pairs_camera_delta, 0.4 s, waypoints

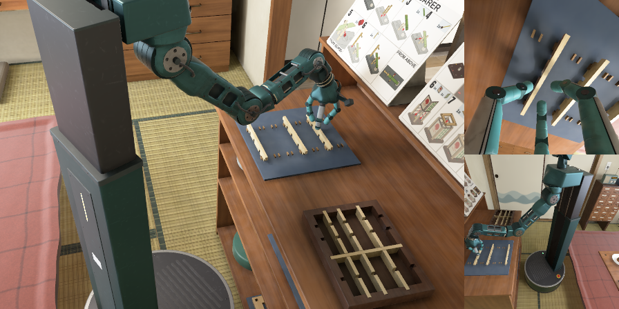R 293 -112 1554, -6 77 63, -97 11 -22, 35, tips 0 -26 153, 23 13 153, -22 13 153. Base. Camera 1724, 4 -77 -64

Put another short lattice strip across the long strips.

position x=-5 y=-2 z=+16 rotation rx=+0.9 ry=-1.4 rz=-2.1 thumb thumb_x=+0 thumb_y=-1 thumb_z=+0 index index_x=+0 index_y=+1 index_z=+0 middle middle_x=-1 middle_y=+0 middle_z=+0 | base forward=+0 left=+0 turn_left=+0.0
